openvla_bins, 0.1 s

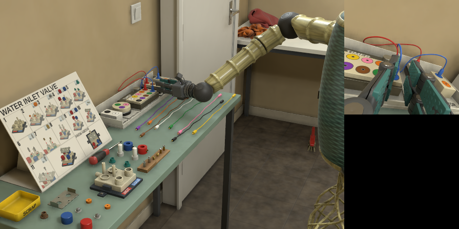R -48 -134 2310, -79 -17 60, 61 -40 69, 20. Base. Camera 906, 0 -91 -41

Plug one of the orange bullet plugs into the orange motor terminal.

132 125 131 133 133 106 46 128 128 128
